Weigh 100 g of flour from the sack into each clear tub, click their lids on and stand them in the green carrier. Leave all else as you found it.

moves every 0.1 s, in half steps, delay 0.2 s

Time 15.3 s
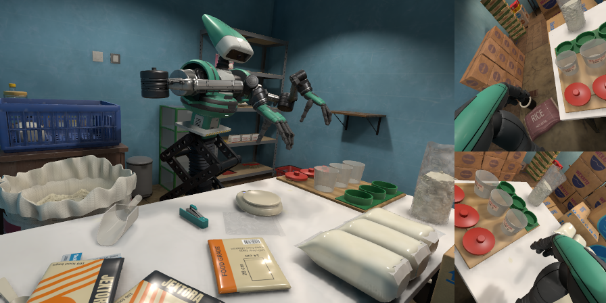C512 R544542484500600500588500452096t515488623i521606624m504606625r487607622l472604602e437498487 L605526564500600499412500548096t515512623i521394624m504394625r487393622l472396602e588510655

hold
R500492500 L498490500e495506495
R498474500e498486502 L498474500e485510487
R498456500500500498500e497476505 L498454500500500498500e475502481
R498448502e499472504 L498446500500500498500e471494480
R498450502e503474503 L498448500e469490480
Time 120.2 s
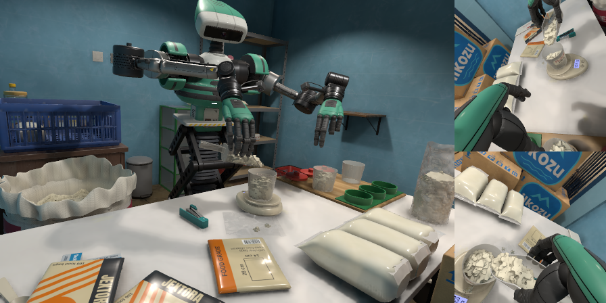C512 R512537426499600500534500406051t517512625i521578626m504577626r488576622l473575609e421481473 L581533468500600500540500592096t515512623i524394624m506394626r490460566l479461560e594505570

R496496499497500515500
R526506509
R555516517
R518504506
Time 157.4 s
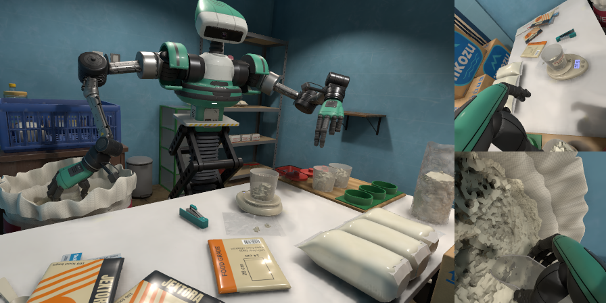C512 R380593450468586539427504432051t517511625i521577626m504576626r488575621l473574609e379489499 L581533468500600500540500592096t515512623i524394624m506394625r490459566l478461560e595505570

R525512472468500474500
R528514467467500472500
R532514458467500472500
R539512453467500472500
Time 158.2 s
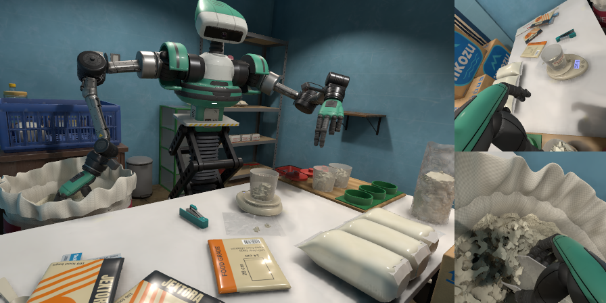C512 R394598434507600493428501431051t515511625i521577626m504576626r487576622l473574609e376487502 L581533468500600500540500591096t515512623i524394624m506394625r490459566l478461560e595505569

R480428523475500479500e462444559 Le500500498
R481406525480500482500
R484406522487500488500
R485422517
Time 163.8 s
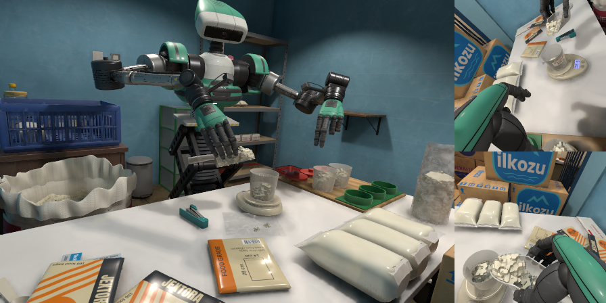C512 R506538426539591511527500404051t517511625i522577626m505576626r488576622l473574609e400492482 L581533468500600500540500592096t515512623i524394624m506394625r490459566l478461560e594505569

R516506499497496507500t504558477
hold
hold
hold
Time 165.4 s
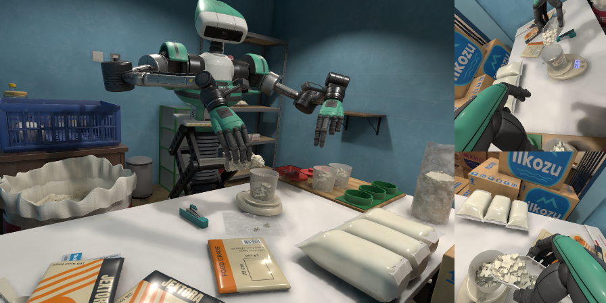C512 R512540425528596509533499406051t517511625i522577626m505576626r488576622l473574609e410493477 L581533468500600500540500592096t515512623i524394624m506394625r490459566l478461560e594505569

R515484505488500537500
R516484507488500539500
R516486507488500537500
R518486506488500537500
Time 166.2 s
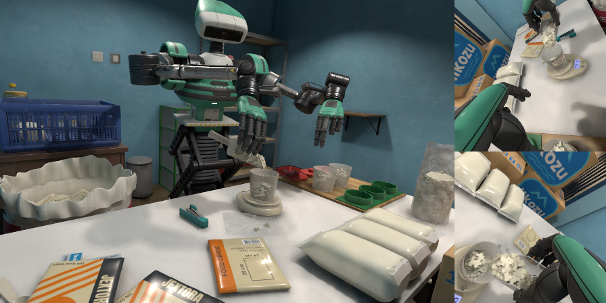C512 R517535427477597493533501406051t517511625i522577626m505576626r488576622l473574609e433487472 L581533468500600500540500592096t515512623i524394624m506394625r490459566l478461560e594505569

R518492506488500537500
R518492506490500537500
R516492507489500533500
R513494505491500524500
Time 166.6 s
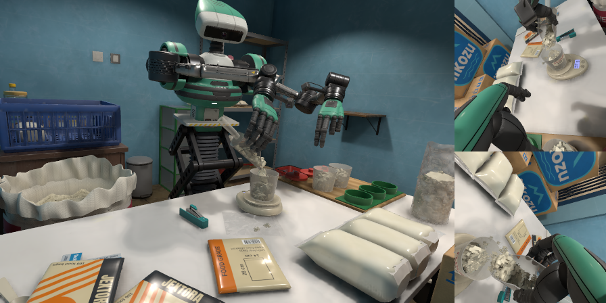C512 R519533428452587486533502405051t517511625i522577626m505576626r488576622l473574609e448484472 L581533468500600500540500592096t515512623i524394624m506394625r490459566l478461560e594505569

R507496503495500515500i498468490r500493499l501498500
R502498502498500509500
hold
hold
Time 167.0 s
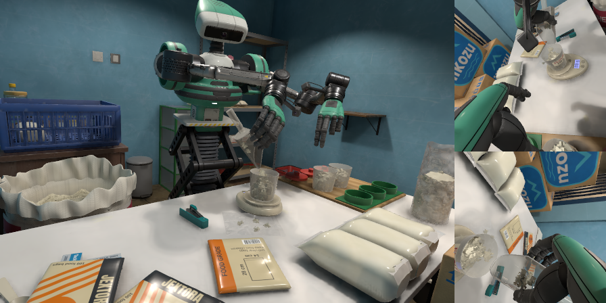C512 R521531428439577481532502405051t517511625i521577626m504576626r487575622l474574609e458483475 L582533468500600500540500592096t515512623i524394624m506394625r490459566l478461560e594505569

hold
hold
hold
R488496501501502496500
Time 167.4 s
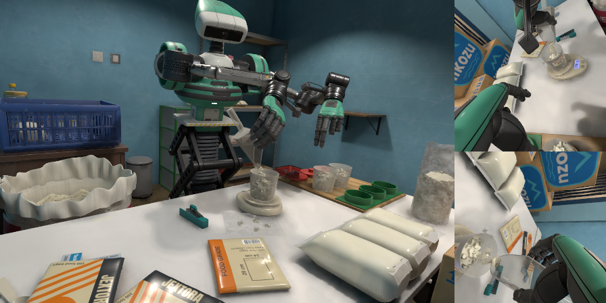C512 R521531428438577481532502405051t517511625i521577626m504576626r487575622l474574609e459483475 L581533468500600500540500592096t515512623i524394624m506394625r490459566l478461560e594505569

R473490500504504489500
R449478499506508478500e426488481
R426470499508510472500e400486481
R408472501506514472500e387492487
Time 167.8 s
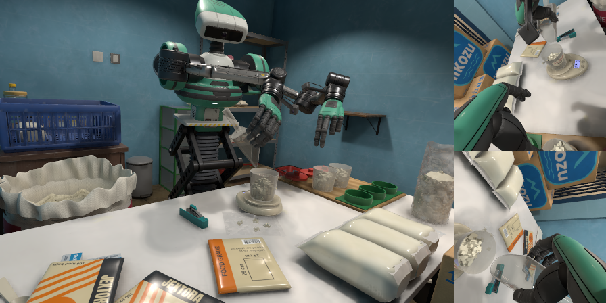C512 R517530428444581484530502405051t518511625i521577626m504576626r487575622l474574609e452482473 L582533468500600500540500592096t515512623i524394624m506394625r490459566l478461560e594505569

R399480505506520478500e389498497
R391494509503524487500e401502505
R388504510503528493500e406504510
R386508510502530498500
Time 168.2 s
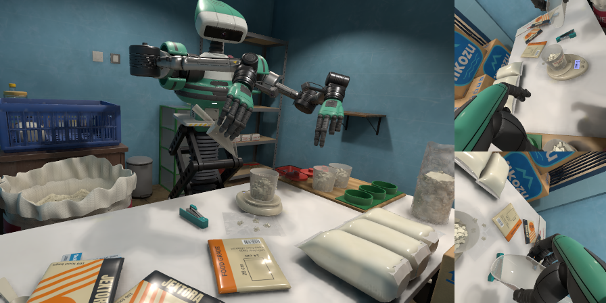C512 R497526429456590493518501402051t518511625i521577626m504576626r487575622l474574609e429481471 L581533468500600500540500592096t515512623i524394624m506394625r490459566l478461560e594505569

R382512513502530500500
R382510513500530500500 L500496500
R380510513500530500500
R382510513500530500500
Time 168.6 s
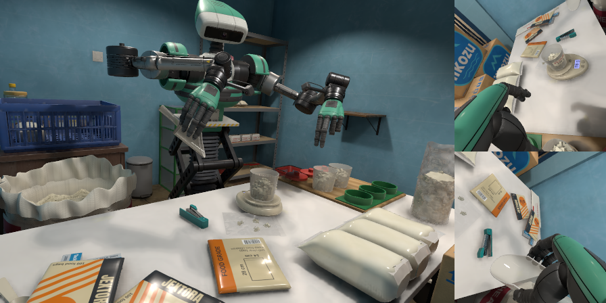C512 R473529432458591502498501400051t518511625i521577626m504576626r487575622l474574609e411482475 L581533468500600500540500592096t515512623i524394624m506394625r490459566l478461560e595505569

R382510511502530500500e421494543
R382510511502528500500e428488546
R382510513500528500500
R382512513500530500500
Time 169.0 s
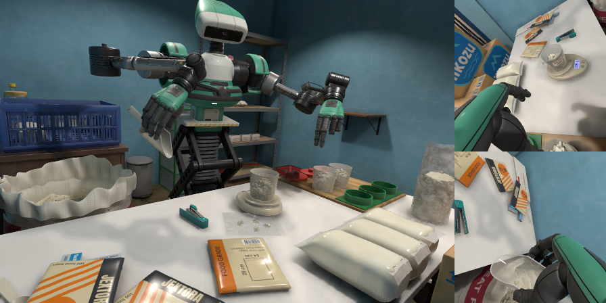C512 R449531434460591511477502403051t518511625i521577626m504576626r487575622l474574609e394481484 L581533468500600500540500592096t515512623i524394624m506394625r490459566l478461560e594505570

R382510513500530500500t502557477r501493498l500499500
R382510513500530502500
R384510513500528500500
R386512514500528500500
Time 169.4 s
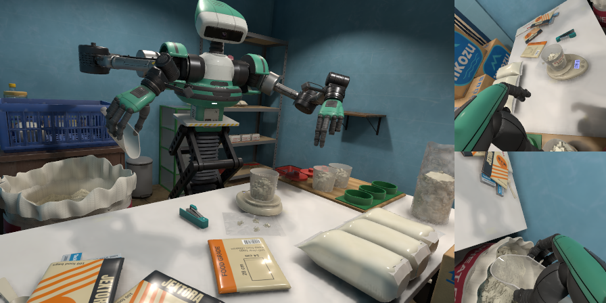C512 R428533437463591518460502408051t517511625i521577626m504576626r487575621l473574609e384481493 L581533468500600500540500592096t515512623i524394624m506394625r490459566l478461560e595505569

R391516515500528500500
R404530521502526502500
R422546527505522503500
R444568535506518507500
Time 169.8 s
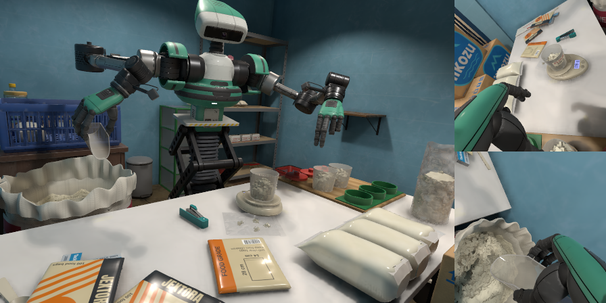C512 R405536440468591525442502418051t517511625i521577626m504576626r488575621l473574609e374479505 L581533468500600500540500592096t515512623i524394624m506394625r490459566l478461560e595505569

R462584541506514509500
R475596546508512509500
R482600549510510508500
R484604550510510510500
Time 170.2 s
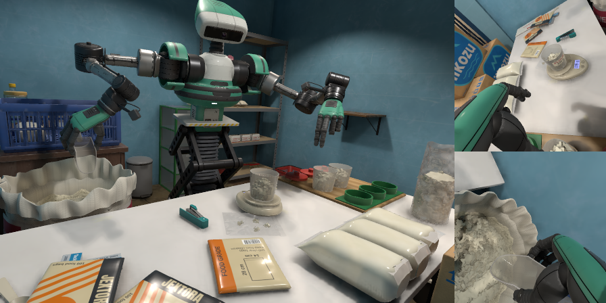C512 R394553449467588534432503427051t517511625i521577626m504576626r488575621l473574609e372478509 L581533468500600500540500592096t515512623i524394624m506394625r490459566l478461560e595505569

R486606548508510509500
R493608534506508507500
R499608516
R506602501498502498500
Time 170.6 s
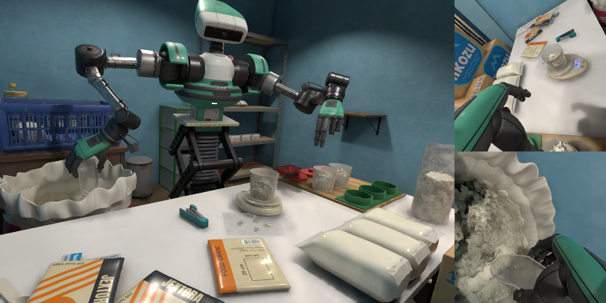C512 R391572458465584541427503432051t517511625i521577626m504576626r488575621l473574609e374481505 L581533468500600500540500592096t515512623i524394624m506394625r490459566l478461560e595505569

R512590489492502491500e533530464
R518560480483500485500
R521528473473500479500
R522514477470500474500
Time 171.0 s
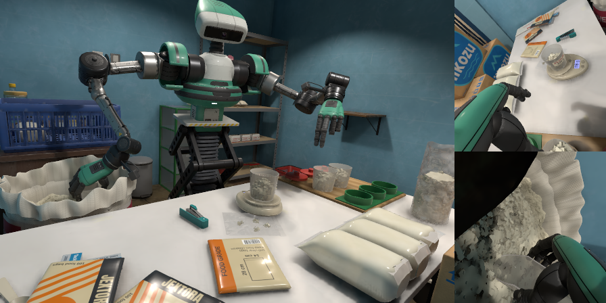C512 R393593456469587537426502433051t517511625i521577626m504576626r488575621l473574609e382489496 L581533468500600500540500592096t515512623i524394624m506394625r490459566l478461560e595505569

R522510477467500472500
R521512475467498472500
R521512475468500474500
R523514473468500474500t502557477r500494499
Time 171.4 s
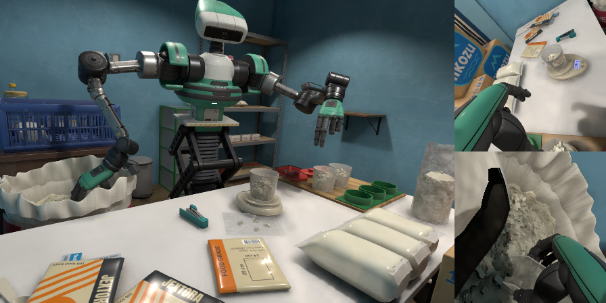C512 R397596452484597520426502432051t517511625i521577626m504576626r488575621l473574609e379488499 L581533468500600500540500592096t515512623i524394624m506394625r490459566l478461560e594505569

R527514472469500472500
R522506479469498472500
R514494489469498472500
R499478504470498474500
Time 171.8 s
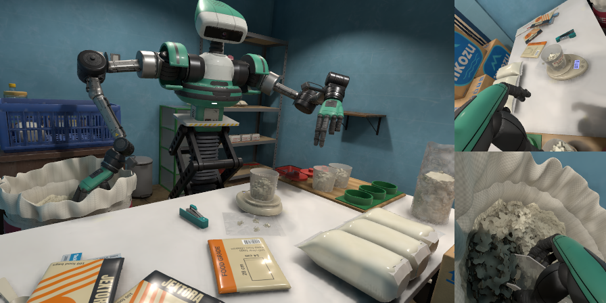C512 R402599446503600498426500432051t516511625i521577626m504577626r487576622l473574609e377487501 L581533468500600500540500591096t515512623i524394624m506394625r490459566l478461560e594505569

R487456515470500476500
R482428522475500479500
R485408517480500484500
R495408507488500490500e472454569
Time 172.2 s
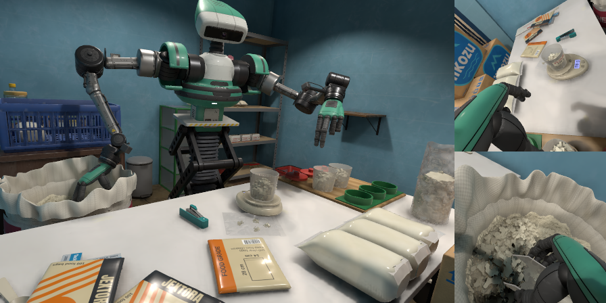C512 R403593446520595477427499432051t516511625i521577626m504576626r487576621l474574609e373482507 L581533468500600500540500592096t515512623i524394624m506394625r490459566l478461560e595505569

R503422497e482464551
R505454495e492482528
Rl499498500
hold
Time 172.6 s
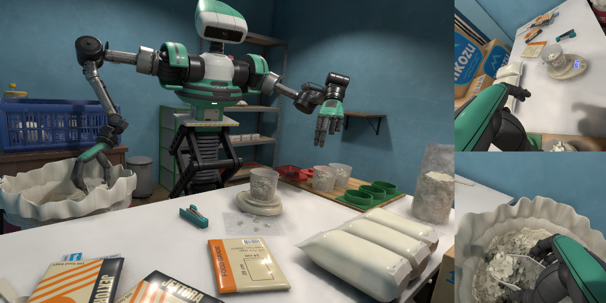C512 R402575447526592470427499432051t516511625i521577626m504576626r487576621l474574609e367473520 L581533468500600500540500592096t515512623i524394624m506394625r490459566l478461560e595505569

hold
hold
hold
hold
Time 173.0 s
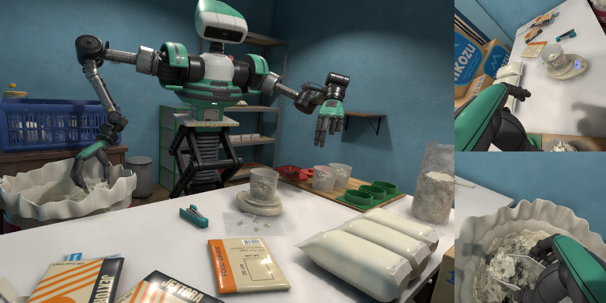C512 R402575446526592471427499432051t516511625i521577626m504576626r487576621l473574609e366472521 L581533468500600500540500592096t515512623i524394624m506394625r490459566l478461560e595505569

hold
hold
hold
hold
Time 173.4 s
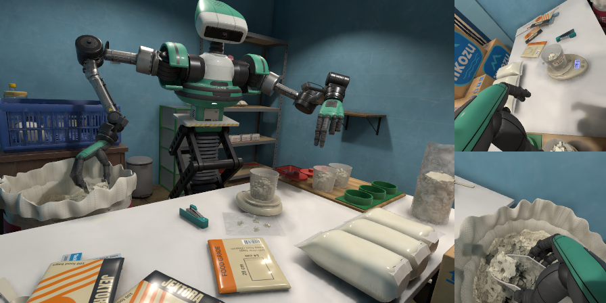C512 R402575446526592471427499432051t516511625i521577626m504576626r487576621l473574609e366472521 L581533468500600500540500592096t515512623i524394624m506394625r490459566l478461560e595505569

R474498530
R458500550
R485500517
R528496467
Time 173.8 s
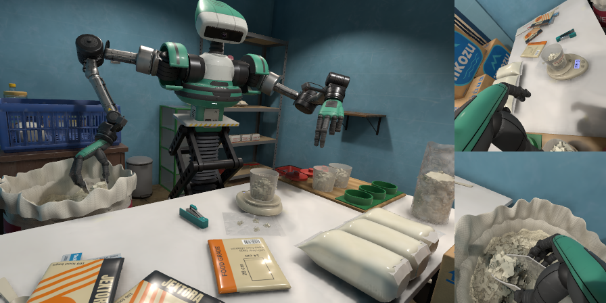C512 R398575451526592471427499432051t516511625i521577626m504576626r487576621l473574609e366469525 L581533468500600500540500591096t515512623i524394624m506394625r490459566l478461560e595505569

R538484457
R518464480500502500500t504557477l499497500
R504432501498504500500
R503406505498506498500
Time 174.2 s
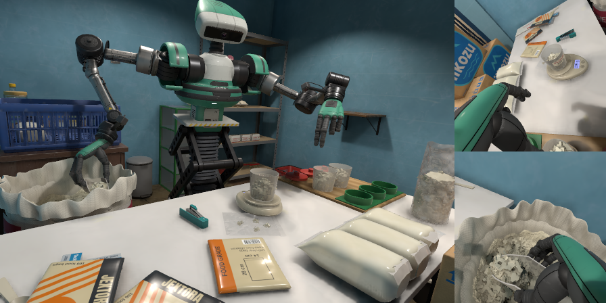C512 R402573446526592471427499432051t516511625i521577626m504576626r487576621l473574609e366471522 L581533468500600500540500592096t515512623i524394624m506394625r490459566l478461560e595505570

R515398505498506498500
R533408501
R555430498
R577450496500498498500
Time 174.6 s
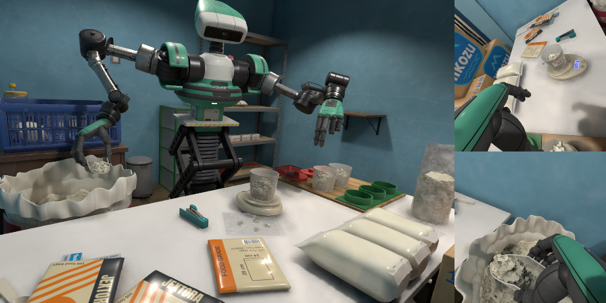C512 R405553447525591468424499435051t517511625i521577626m504576626r487575621l473574609e365463532 L581533468500600500540500592096t515512623i524394624m506394625r490459566l478461560e595505569

R599470495500494498500
R611482493498492498500
R617488493498490498500
R617488491500490498500
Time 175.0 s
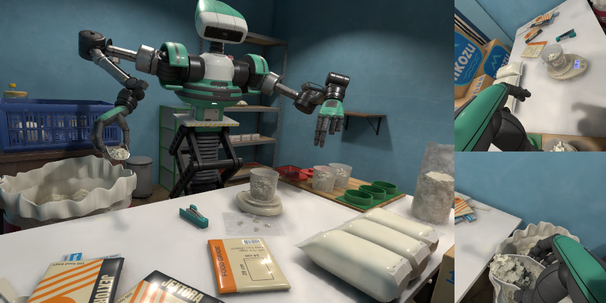C512 R421545447527591469425499433051t517511625i521577626m504576626r487575621l473574609e366465528 L581533468500600500540500592096t515512623i524394624m506394625r490459566l478461560e595505569

R612488490500488498500
R606488490500484498500
R597490487498480498500
R590490483500474500500
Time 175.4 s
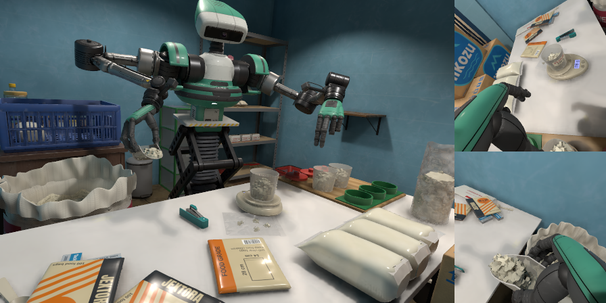C512 R447543445530591471432499427051t517511625i521577626m504576626r487575621l473574609e373478507 L581533468500600500540500592096t515512623i524394624m506394625r490459566l478461560e595505569

R583490478500470500500
R577490477500466498500
R570490475498462498500
R566490474498458498500e520506479
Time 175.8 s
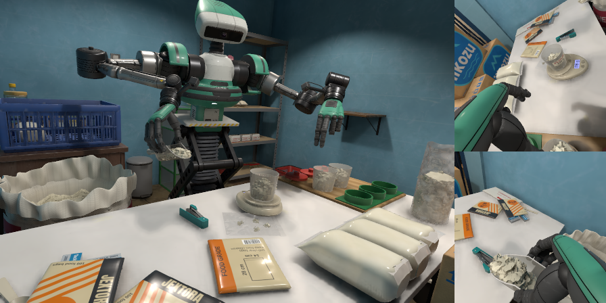C512 R463541442535591476446499416051t517511625i521577626m504576626r487575621l473574609e378483499 L581533468500600500540500592096t515512623i524394624m506394625r490459566l478461560e595505569

R566490472500458498500e522500477
R566492472500458498500e524504477
R567492471500458498500
R567492471500458498500
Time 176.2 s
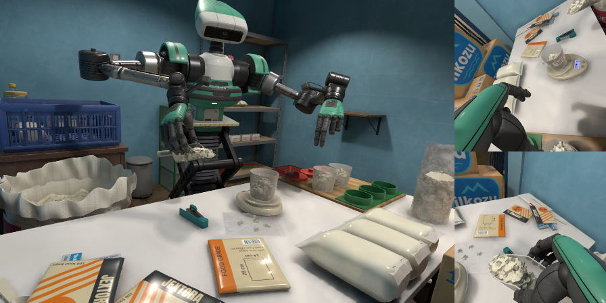C512 R477540437541590487472499404051t517511625i521577626m504576626r487575621l473574609e383485494 L581533468500600500540500592096t515512623i524394624m506394625r490459566l478461560e595505569

R567490471498458498500
R566490472498458498500
R566490472500460498500
R568494473500460500500
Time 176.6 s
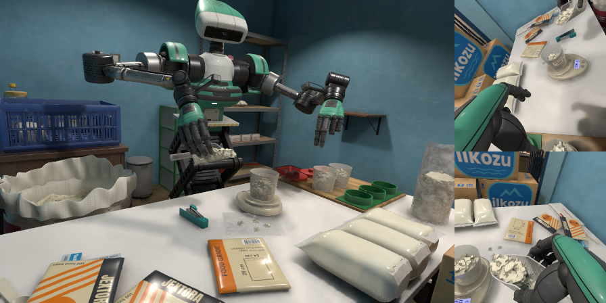C512 R493538431543590501505499400051t517511625i521577626m504576626r487575621l473574609e391488487 L581533468500600500540500592096t515512623i524394624m506394625r490459566l478461560e595505569

R568502475497466507500
R565512480496472511500
R552516487497482513500
R535514492496490511500
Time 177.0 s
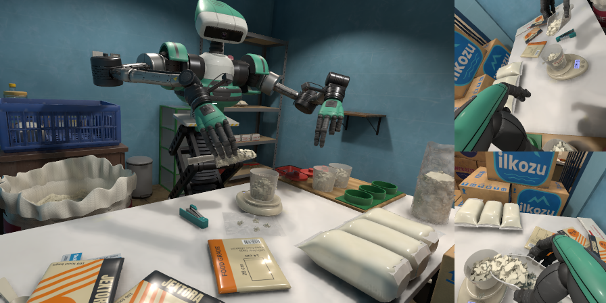C512 R507539426538592511530499405051t517511625i521577626m504576626r487575621l473574609e403490480 L581533468500600500540500592096t515512623i524394624m506394625r490459566l478461560e594505569

R518506496e522496489
R504502499498498502500
hold
hold
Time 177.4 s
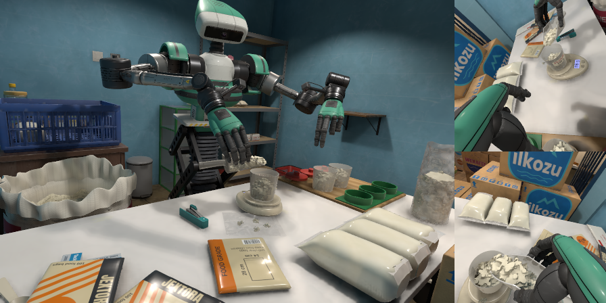C512 R512541425533594511535499406051t517511625i521577626m504576626r487575621l473574609e409491477 L581533468500600500540500592096t515512623i524394624m506394625r490459566l478461560e595505569

Rl501497500
hold
hold
hold
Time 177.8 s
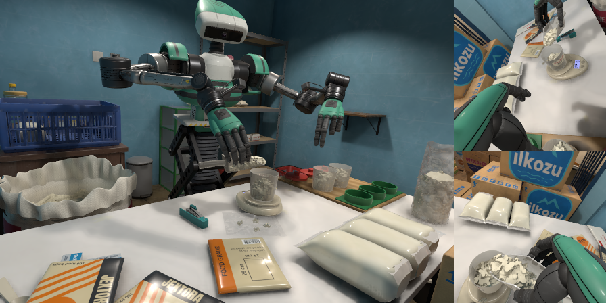C512 R512541425533594511535499406051t517511625i521577626m504576626r487575621l473574609e409490477 L581533468500600500540500592096t515512623i524394624m506394625r490459566l478461560e595505569

hold
hold
Rl499498500
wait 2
R502496502499502504500
R504494501496502509500
R509492504494500518500
R511490506493500526500
R513486505491500533500
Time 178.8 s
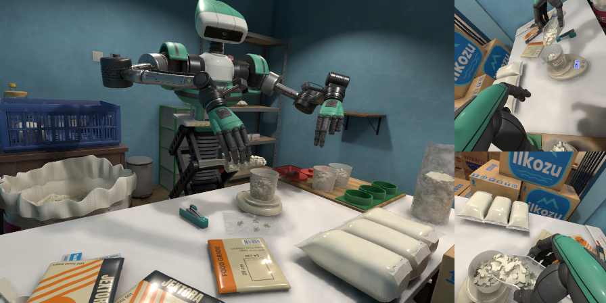C512 R512540425529595509534499406051t517511625i521577626m504576626r487575621l473574609e411490476 L581533468500600500540500592096t515512623i524394624m506394625r490459566l478461560e595505569

R515484505489500535500
R515484505489500535500
R515486505489500535500
R513486505491500533500
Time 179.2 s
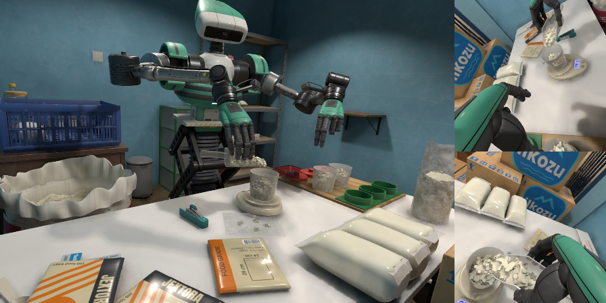C512 R514538426510599504535500406051t517511625i521577626m504576626r487575621l473574609e418488474 L581533468500600500540500592096t515512623i524394624m506394625r490459566l478461560e595505569

R511486506490500531500
R498490500492500522500
R494498499495500513500
R522512508497500507500e533498499
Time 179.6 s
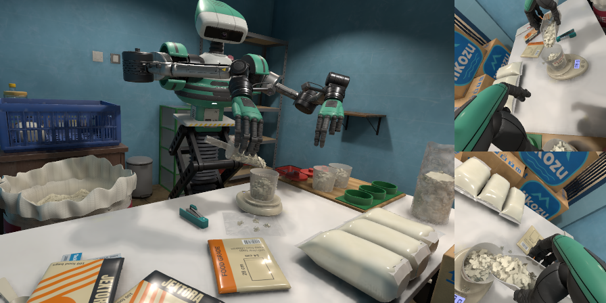C512 R515536426486599496534501406051t517511625i521577626m504576626r487575621l473574609e430485472 L581533468500600500540500592096t515512623i524394624m506394625r490459566l478461560e595505569

R553522517e555502498
R520504506
R461484488
R456476485
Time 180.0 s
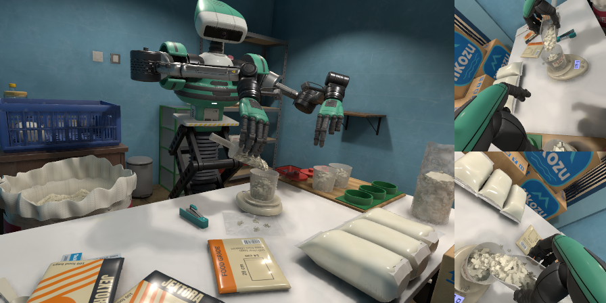C512 R519537428480598494534501406051t517511625i521577626m504576626r487575621l473574609e436484471 L581532468500600500540500592096t515512623i524394624m506394625r490459566l478461560e594505569

R490490500
hold
R509498504
hold
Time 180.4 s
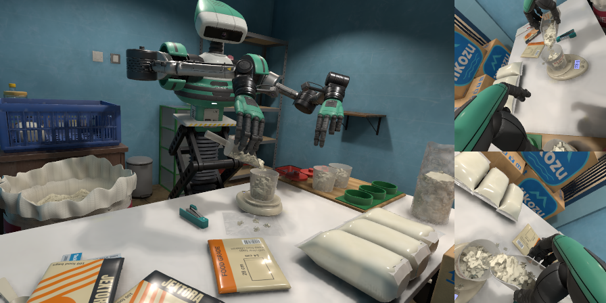C512 R515535426480598494534501406051t517511625i521577626m504576626r487575621l473574609e433484471 L581532468500600500540500592096t515512623i524394624m506394625r490459566l478461560e594505569

R500498500
hold
hold
hold
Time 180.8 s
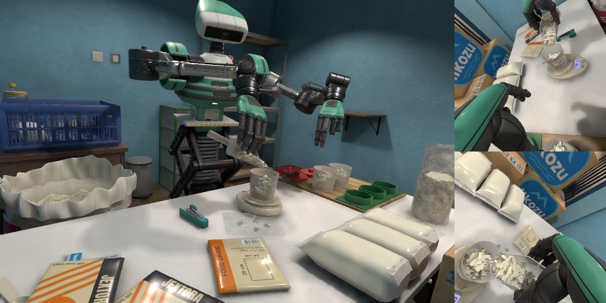C512 R516535427480598494534501406051t517511625i521577626m504576626r487575621l473574609e433484471 L581533468500600500540500592096t515512623i524394624m506394625r490459566l478461560e595505569

hold
R491498498499500506500
R491500498500500510500
R526512509
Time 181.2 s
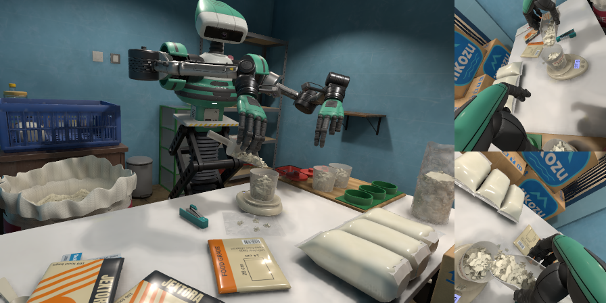C512 R516535427480598494534501406051t517511625i521577626m504576626r487575621l473574609e433484471 L581533468500600500540500592096t515512623i524394624m506394625r490459566l478461560e595505569

R555522517l501497500
R520506506498500502500e518498500
R465484489e467486499
R483490496
